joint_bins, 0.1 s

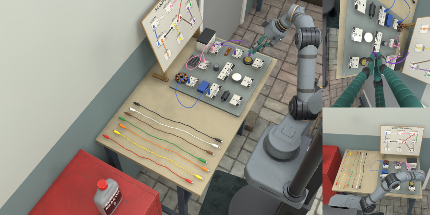R joints 97 -36 37 78 14 80 -66, 393 -460 181, 50 24 -84, 42 77 47, 10. Torso joints 771. Base. Camera 2 911 1653, 34 -46 -82, -85 -52 -6

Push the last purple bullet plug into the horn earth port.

131 133 143 115 132 128 101 17 128 128 128 128
